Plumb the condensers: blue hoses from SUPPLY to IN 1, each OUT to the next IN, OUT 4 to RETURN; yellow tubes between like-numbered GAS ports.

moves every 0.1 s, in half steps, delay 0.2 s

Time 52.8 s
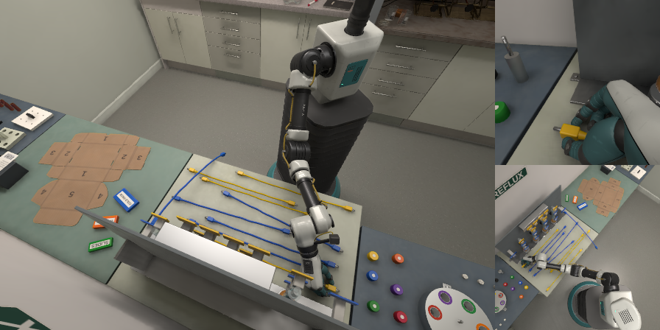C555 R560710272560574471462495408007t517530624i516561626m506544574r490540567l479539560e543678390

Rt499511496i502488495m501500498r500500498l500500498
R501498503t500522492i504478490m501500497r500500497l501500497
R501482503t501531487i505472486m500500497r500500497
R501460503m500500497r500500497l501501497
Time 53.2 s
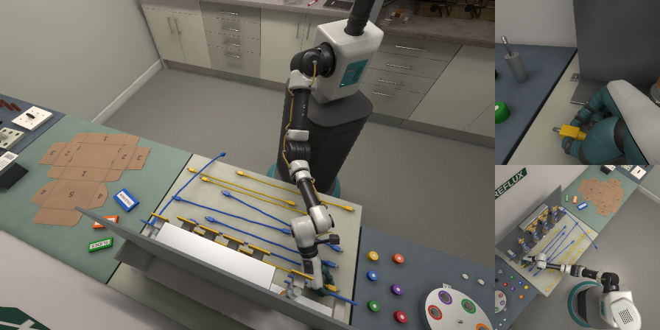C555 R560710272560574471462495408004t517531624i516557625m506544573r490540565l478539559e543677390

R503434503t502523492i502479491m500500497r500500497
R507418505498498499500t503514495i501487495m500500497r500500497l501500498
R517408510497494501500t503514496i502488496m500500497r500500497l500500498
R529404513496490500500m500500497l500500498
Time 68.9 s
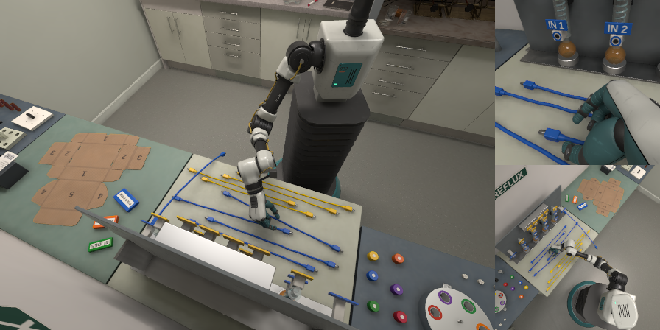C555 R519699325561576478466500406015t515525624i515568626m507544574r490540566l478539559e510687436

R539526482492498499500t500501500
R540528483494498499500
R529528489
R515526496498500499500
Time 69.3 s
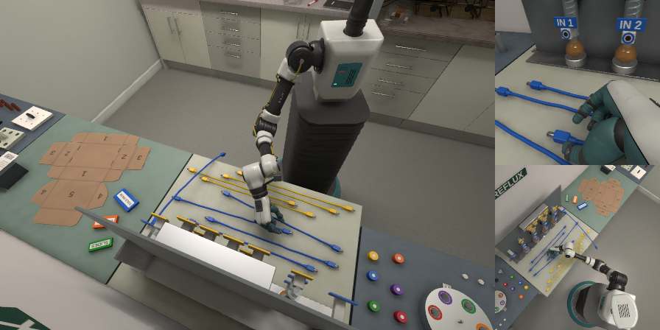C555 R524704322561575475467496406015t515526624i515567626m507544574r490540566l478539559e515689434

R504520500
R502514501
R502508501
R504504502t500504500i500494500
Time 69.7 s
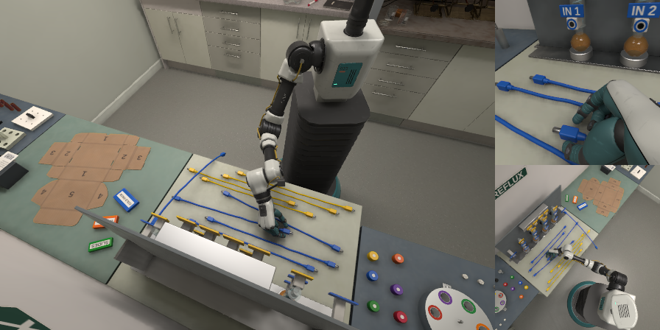C555 R527709320562574475467495406014t515526624i515567626m507544574r490540566l478539559e520691434

R504502502
R504502500t499504500i500494500
R504500500t498504500i500494500
Rt498504500i500494500
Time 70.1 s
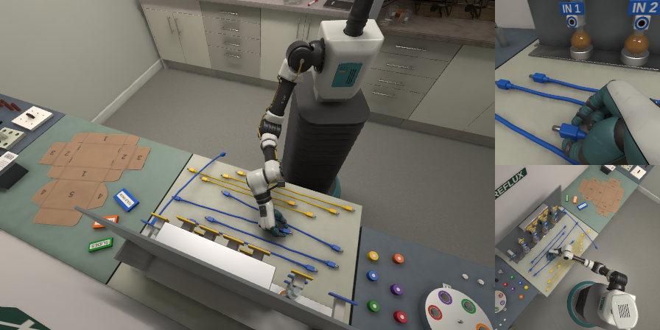C555 R527710320562574475467495406009t517529624i515562626m507544574r490540566l478539559e521691434

Rt498504500
Rt499510497i502488496m500500499r500500499
Rt500521492i504478490m500500497r500500497l501501498
Rt502530486i506470484
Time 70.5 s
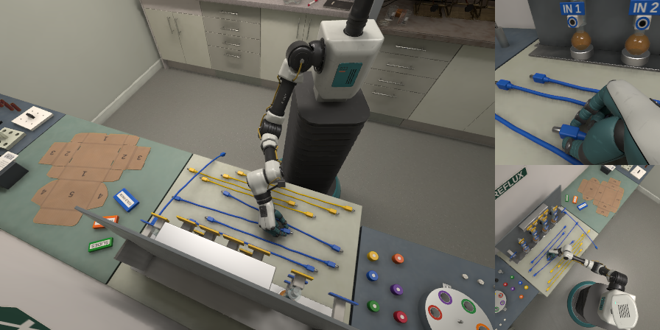C555 R528710320562574475467495406005t517531625i516559626m507544574r490540566l478539559e521692434

R502496501t502530487i505472485m500500497r500500497l501501497
R502480501t502531487i504471485m500500497r500500497
R499458502t502527489i505474487m500500497r500500497l500500498
R498432504t501519494i503482493m500500497r500500497l500500498
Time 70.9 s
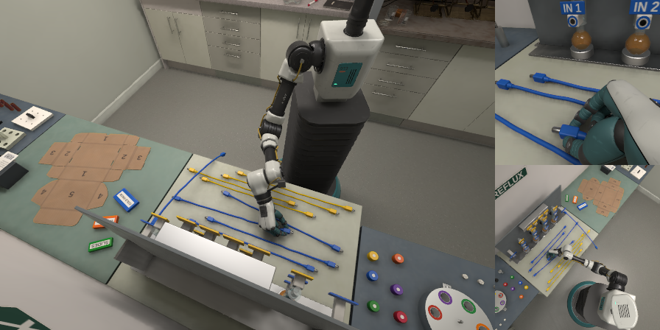C555 R528710320562574475467495406003t517532624i516557625m507544570r490540562l479540556e521692434

R497416503499502502500t501515496i502487495m500500497r500500497l500500498
R487406505498504505500m500500497l500501498
R477400507496506509500m500500497r500501498l500501498
R469396510493508512500t501518494i503483493m500500497l500501498
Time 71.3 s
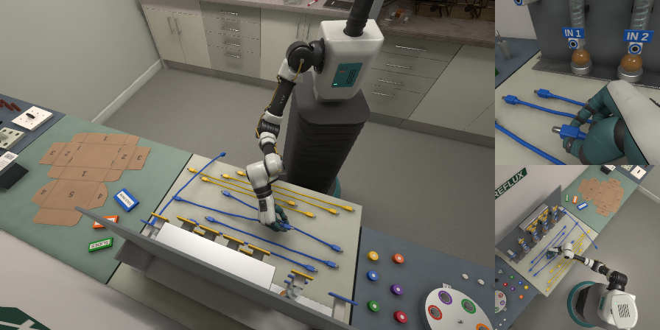C555 R527696320561575474466494406004t516532624i516557626m507544566r490540559l479540554e518690432

R465392511492510514500t502516495i503484494m500501498r500501498
R463390510491510516500t501515495i502486495r500501499l500501499
R466392509491508516500
R466392509491508516500r499502499
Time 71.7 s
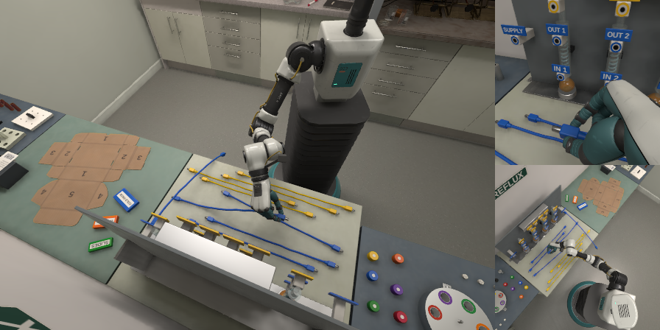C555 R519674322552578466461486409004t517532625i516557626m507545563r490541557l478541551e510685430

R464392508491508516500
R464392506491510516500
R464392506492510514500
R464390506494512515500
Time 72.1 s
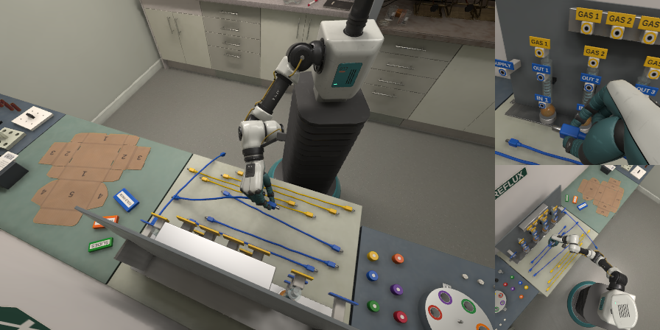C555 R510652323540581458458475413004t517532624i516558626m507545563r490543556l478542551e502676424

R464392506494514515500
R466394507492514514500t502516495i503484494
R467392510492516514500t501514496i502485495
R469392515494520515500
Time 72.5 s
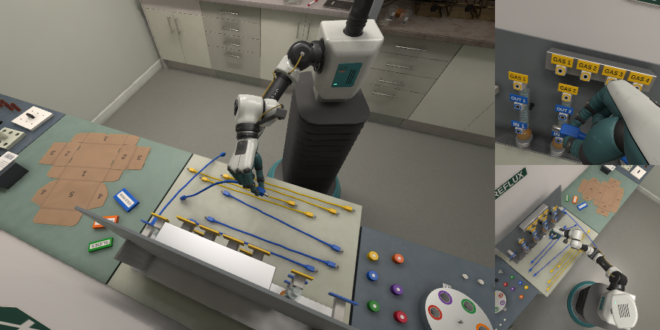C555 R501629324528582450453466419004t517532624i516558626m507545563r490543556l478542551e499666415

R473392521493522516500t501516495i503484494
R481402529494524519500t501519493i503481492
R488412538493528521500t501522492i504478491
R495436546496532520500t502525490i505476489
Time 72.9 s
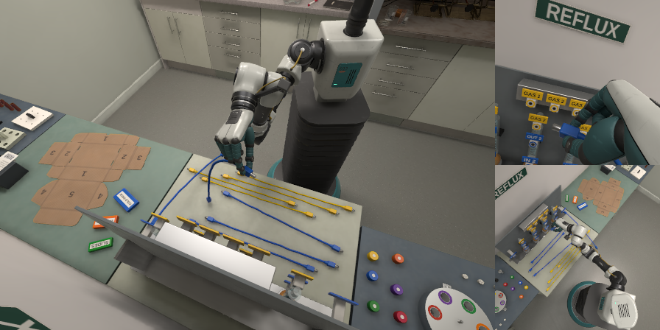C555 R494607327511581443446456428004t517532624i516557626m507545563r490543556l478542551e504655402

R499460552496534520500t502528488i506473487
R501486557499536517500t502530487i506470485
R499504563500538515500
R498522565502536514500
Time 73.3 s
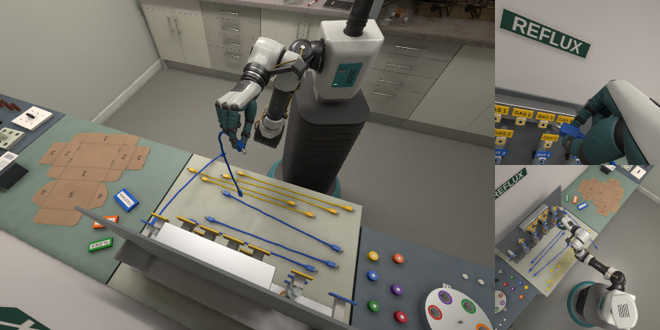C555 R491596337486579440437446444003t518533624i516557626m507545563r490543556l478542551e516649391

R495536566504538511500
R494548567504538506500
R493558569504538506500
R491566566505538502500
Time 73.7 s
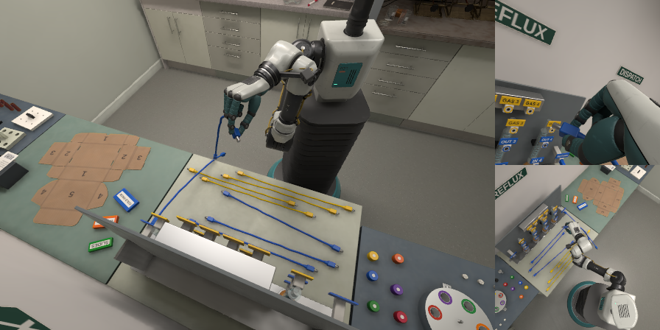C555 R489601351464577448428441462003t518533624i516557626m507545563r490543556l478542551e526655390

R487576560504540500500
R481586542503540497500
R476594524501536492500
R468596499497532488500
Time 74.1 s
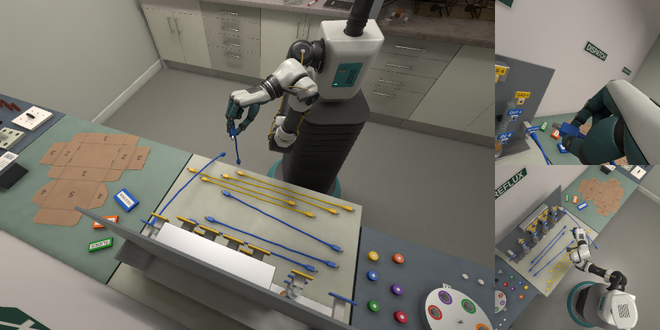C555 R486616364451578461421441483003t518533624i516557626m507545563r490543556l478542551e530668397

R460594476491526485500t499526489i505473487
R457590459488522482500t500528488i506471486
R455582454485518480500t500529487i506470484
R452578450483516479500
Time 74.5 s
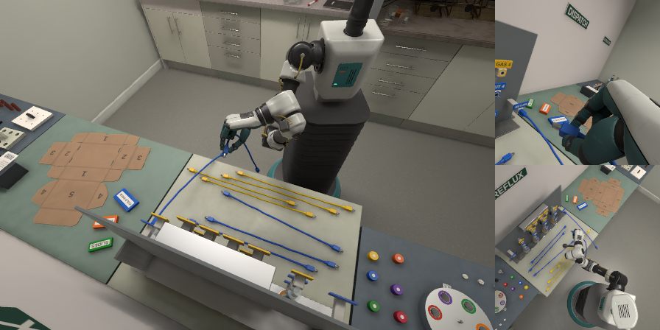C555 R478637362451581469414449503003t518533624i516557626m507545563r490543556l478542551e524680412

R449578447483516479500
R446574448481516479500
R446574450481516479500
R443572451479516478500
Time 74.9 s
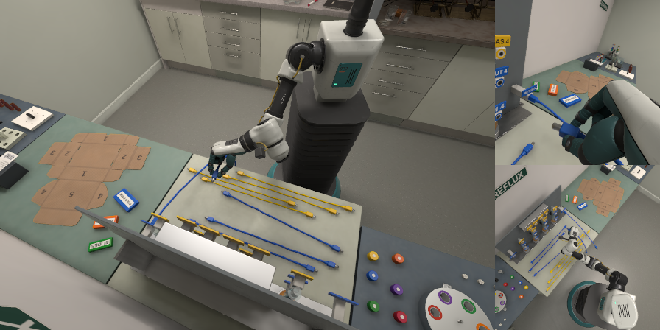C555 R467656350460584465409464519003t518533624i516557626m507545563r490543556l478542551e516681418

R441572450478514480500
R441570450478514480500
R441568450480514480500
R446562448481510483500
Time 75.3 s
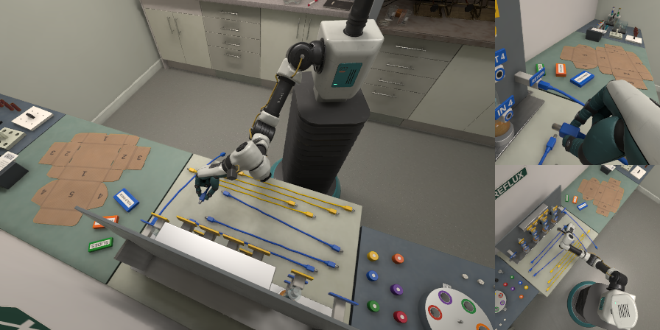C555 R454673339469584457407483534003t518533624i516557626m507545563r490543556l478542551e511679418

R454552447484508486500
R468530449
R482512453496500498500
R492500464
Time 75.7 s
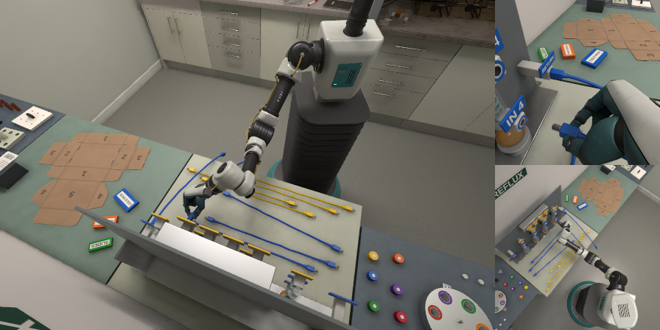C555 R442686328475582449410499543003t518533624i516557626m507545563r490543556l478542551e509673413

R494494478
R498492490t499522492i504477490m500500499
Rt498514495i503485494r500501499
R504496502t499513496
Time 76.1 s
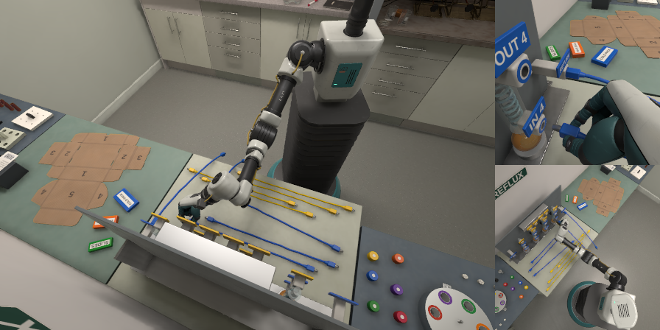C555 R440687321475582448409499542003t517533624i516557626m507545563r490543556l478542551e511667405

Rt501514496
Ri501485495
hold
hold
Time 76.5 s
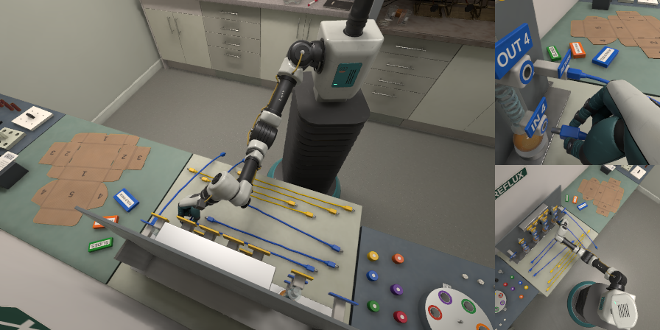C555 R440687320475582448409499542004t515531624i517557626m507545562r490544555l478542551e512667405

Rt503515495
R502496501
R500494496500504500500
R498494490500508500500
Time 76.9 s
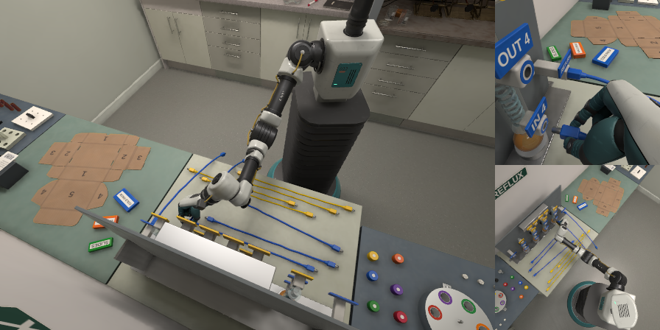C555 R440687320475582448409499542004t515532624i516557626m507545562r490544555l478542551e512667405

R499494488499508502500
R498494490499506502500
R497494492
R498494495
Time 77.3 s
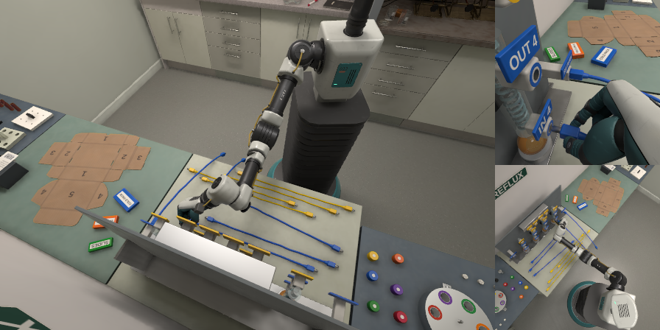C555 R439687318472582449411499546004t516532624i516557626m507545562r490544555l478542551e513664401

R499494497
Rt504518495i503482493
Rt505521493i504479491m500500501
Rt505523491i504477489
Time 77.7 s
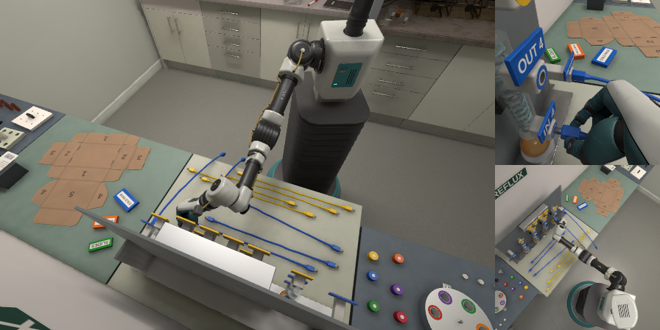C555 R438687317472582450412499547004t515532624i516557626m507545562r490544555l478542551e514661399

R502496501t506526490i505474488
Rt506529488i505472486
Rt506529487i504470484
Rt506530487
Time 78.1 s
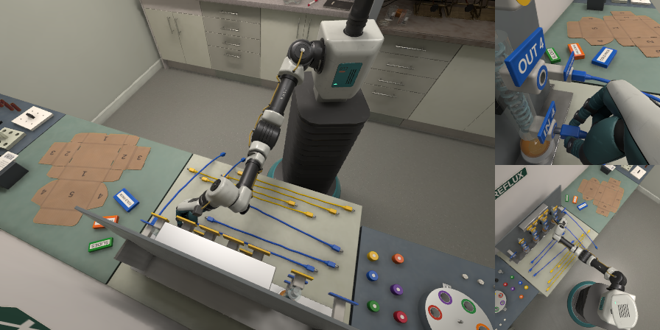C555 R438687317472582450412499547003t515533624i517557626m507545563r490544555l478542551e514661399

R502494496500502500500t507530487
R502494490
R504494486
R503494484
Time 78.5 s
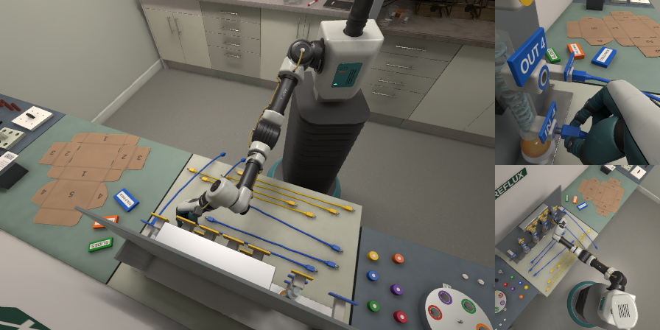C555 R438687316472582450412498548003t515533624i516557626m507545563r490544555l478542551e514660398

R503494484
R503494484
R503496484
Rt509528488
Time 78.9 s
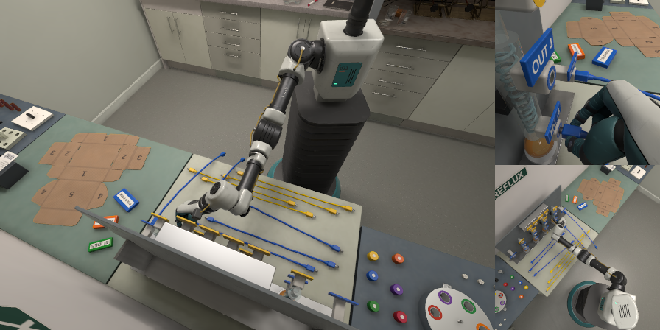C555 R438687315471582451412498548002t514534624i516558626m507545563r490544555l478542551e515656395

Rt504527488i506468484
hold
R503496488t505529487i507466482
R503496493t506531486i507464481
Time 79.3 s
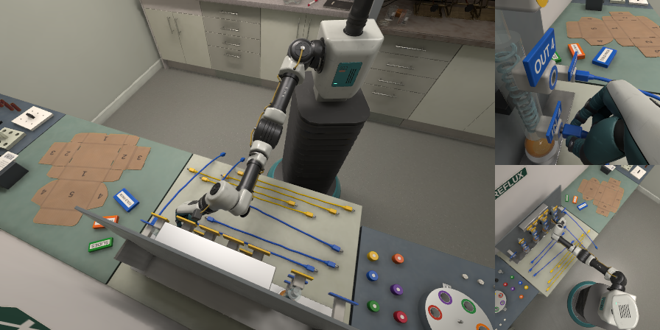C555 R438687315471582451413498549002t513535623i516559626m507545563r490544555l478542551e515655395

R503496499t506525490i506470486
R504496502t502510497i502488496
R504496502t500499500i500501500
R504498506496492500500t499497500i499503500
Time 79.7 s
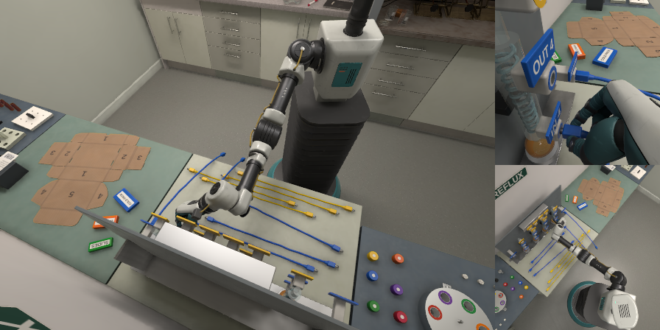C555 R438687315471582451412498548002t513534623i516559626m507545563r490544555l478542551e515657395

R505500513493482501500t499495500i499504500
R506502522490474502500t501493500i500506499m500500503r500499502l500499501
R504500526490472502500t502496501m500498507r500498506l501498505
R505500524490472502500t502499501i500502499m500499504r500498504l500498504
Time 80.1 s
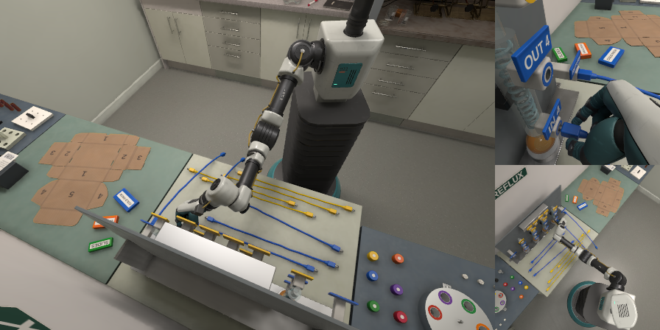C555 R439687316475580445408499540009t512530623i515563626m507545563r490544555l478542551e513662400

R506498520490474502500t502504501i500494500m499499508r500498508l501498507
R506498516492480503500t501506500i500495500
R505498509495488502500t501506500i501494500
R505498504498494499500t500505500i501494500
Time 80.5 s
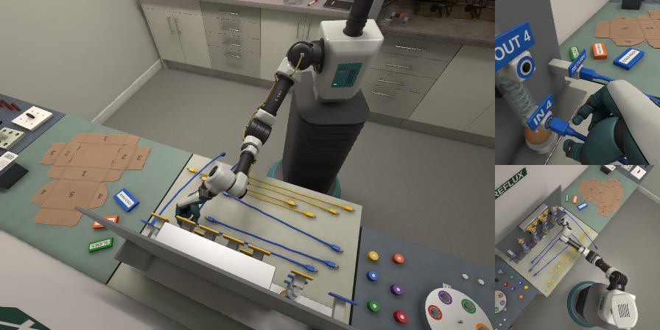C555 R440688320486576436402500522009t515530625i515564626m506543571r490540563l478539558e506673415

Rt500504500
Rt500503499i500496499
Rt501513496i502487495m500500498r500500498l500501498
R501492498t500502499i500496499m500501500r500500501l500501500
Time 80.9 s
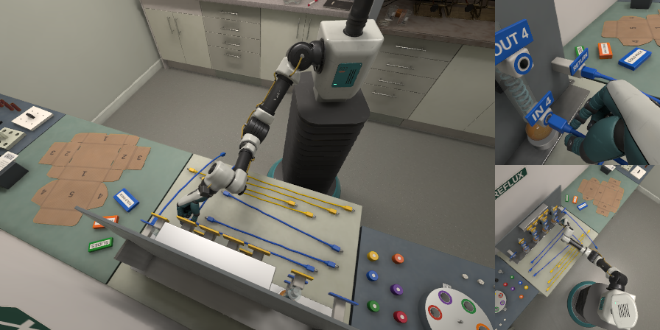C555 R440688321488575435402500518000t515535624i516558626m506543574r490540566l479539560e504674419

R501488494t501507498i501491497m500500499r500500499l500500499
R502488490t502514495i503484494m500500497r500500497l501500498
R504490486t502518493i503481492r500500497
R504492482t502517494i503482493m500500497r500500497l501501497
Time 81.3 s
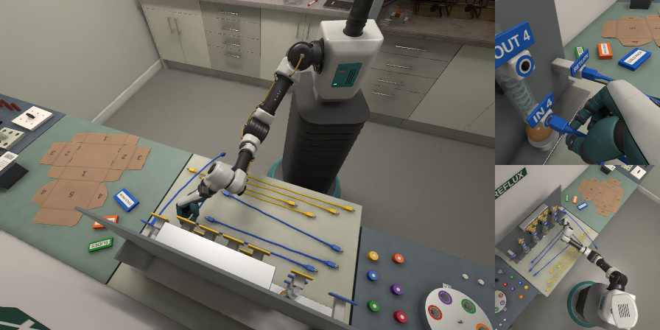C555 R440688320488575435402500518000t515537624i516556625m506544573r490540565l478539559e505674418

R503492477497498501500m500500497r500500497
R503494473t502516494i503483493m500500497l500500498
R504496471t502515495m500500497r500500497l500500498
Rt502514495i503485494m500500497l500500498
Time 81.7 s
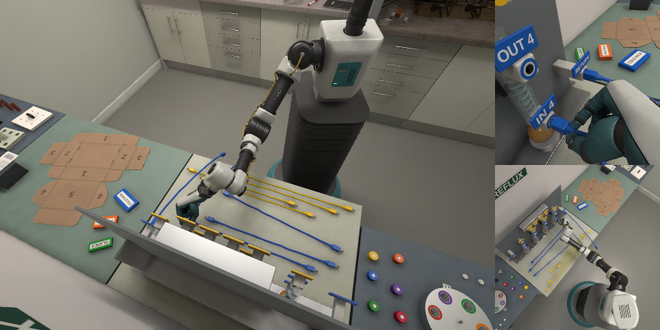C555 R440687320488575435402500519000t515538623i516556625m506544569r490540561l479540555e506673416

Rm500500497r500501497l500501498
Rt502513496i503486495m500500497l500501498
Rm500500497
Rt502512496r500501499
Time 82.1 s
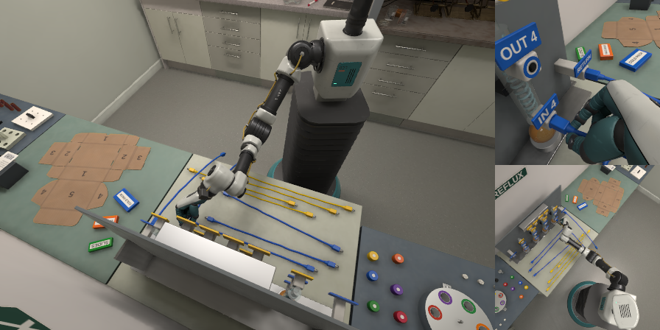C555 R440688319487576436402500519000t515538624i516556625m506544565r490541558l478540552e506672414

R504492491497498501500t501507497i501491496m500500501r500500501l500500501
R503494503500500500500t501497500i500502499m500499505r500498503l501499504
R504488511t500489501i499510500m500499509r500499506l501498507
R510478513t500488501i499511500
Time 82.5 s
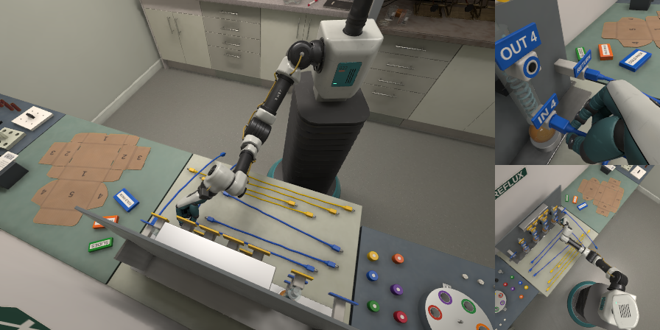C555 R440688319487575436402500519000t515537623i516557625m506544564r490541557l478541552e506672415

R520462515500494500500t500491501i499510501m500500505r500500503
R535452511500488500500i499504500r500500502l500500502
R566470494502474501500i500501500m500501502r500500502
R600504472502458501500i500499500r500500502
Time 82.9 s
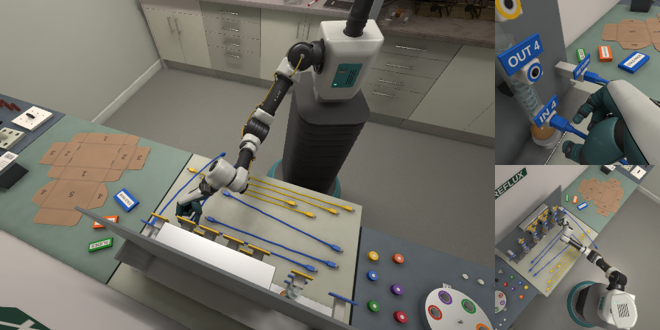C555 R443682320489576436401500516015t515526624i515568626m506543573r490540563l479539559e504673417

R620522461503450499500
R622524462503448499500r500500501
R625522464501448498500
R625524464501448498500
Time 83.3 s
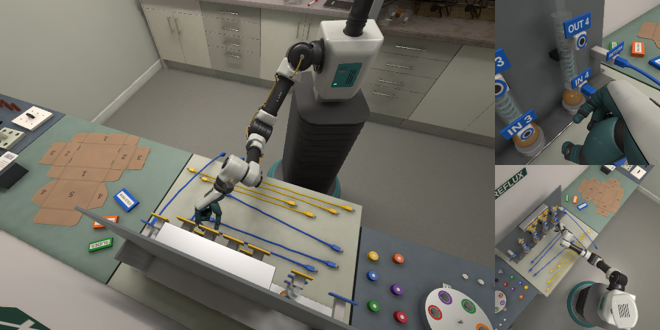C555 R464684315508577437401500487016t515525625i515568626m506544574r490540565l479539560e508678420

R622522462500448500500
R623522460500448500500
R623520460498450499500
R623520458498450499500
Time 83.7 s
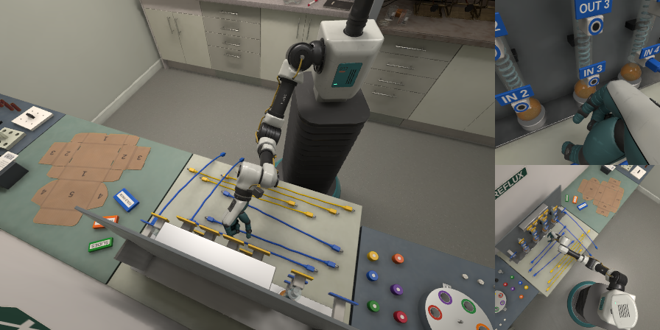C555 R492690307532577445413500450016t515525625i515568626m506544574r490540566l479539560e518683419

R623522460500450500500
R621520459498450499500
R607520466498456499500
R588516473500464500500
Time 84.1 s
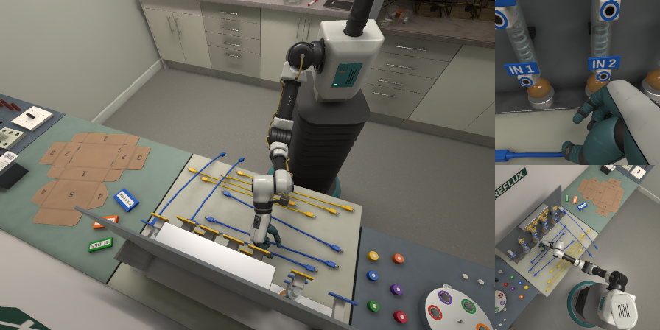C555 R519695298550577460437500422016t515525625i515568626m506544574r490540566l479539560e529683412

R562508484500476500500
R536502492498486499500
R516500498
R506496501500498500500
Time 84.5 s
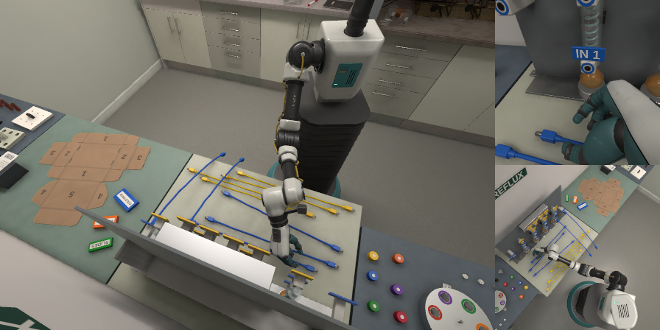C555 R536699293558577473457500410016t515525625i515568626m506544574r490540566l479539560e537679406

hold
hold
R513508495496500498500
R525518487492498499500
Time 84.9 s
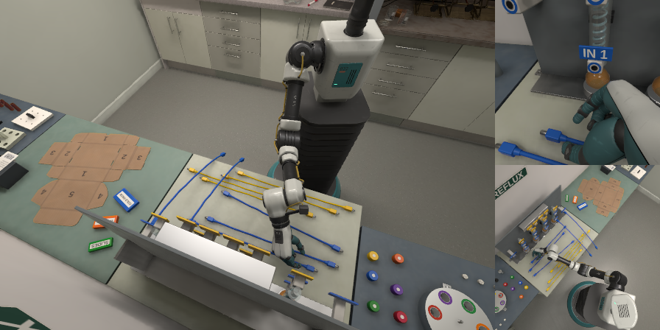C555 R537699293559577474459500409016t515525625i515568626m506544574r490540566l479539560e538679405

R536526483492498499500
R537530481494498499500
R527530488
R513526495497500501500
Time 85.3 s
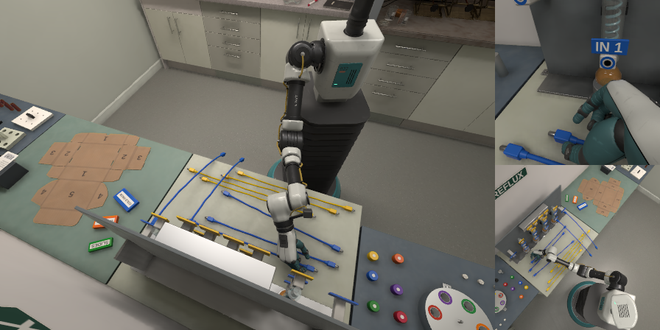C555 R542703289560575471460496408016t515525625i515568626m506544574r490540566l479539560e540679405

R504518500
R501514503t500502500i500498500
R501508503t501507499i501493499m500500499r500501499l500500499
R502504501t500506500i500495500m500499500r500501500l501500500
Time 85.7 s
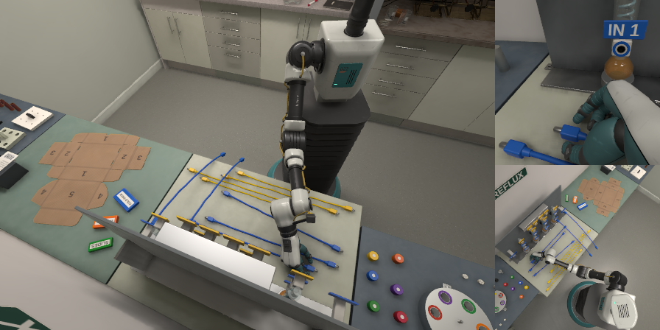C555 R545709288560574470461495408016t515525625i515568626m506544574r490540566l479539560e543678404

R504502500t499505500i500495500r500500501l501500500
R506502501t498504500i500496500l500500501
Rt498504500i500495500
Rt498500500i500498500m500501500
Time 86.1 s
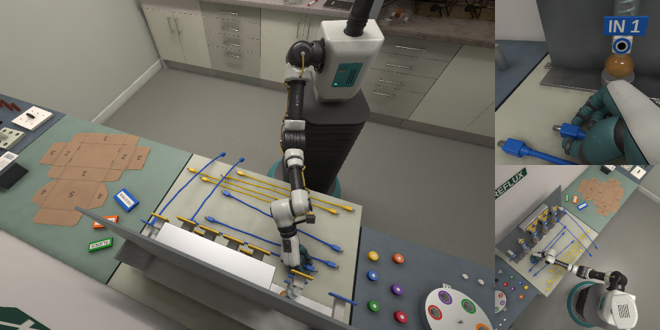C555 R545710288560574470460495408006t517531625i515562626m506543574r490540566l479539560e543678404

Rt499511496i502488496m500501498r500500498l500500498
Rt500522491i504478490m500500497r500500497
Rt501530487i505472486m500500497l501500497
Rm500500497r500500497l501501497
R501494503i505473487m500500497r500500497
